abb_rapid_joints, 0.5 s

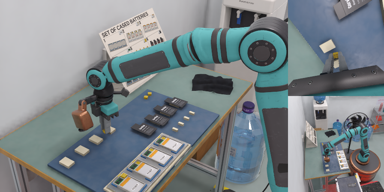R joints -7 13 104 0 63 -67, 743 81 50, 0 0 -100, -96 28 0, 15. Camera 34 904 863, 47 -71 -53, -84 -55 0
MoveAbsJ [-7.1,13.4,104.2,-0.2,62.6,-66.5], vmax, fine, tool0;
g_MoveTo 15.3;

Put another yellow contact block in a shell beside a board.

MoveAbsJ [-11.5,4.3,113.3,0.0,62.5,-24.0], vmax, fine, tool0;
g_MoveTo 12.3;
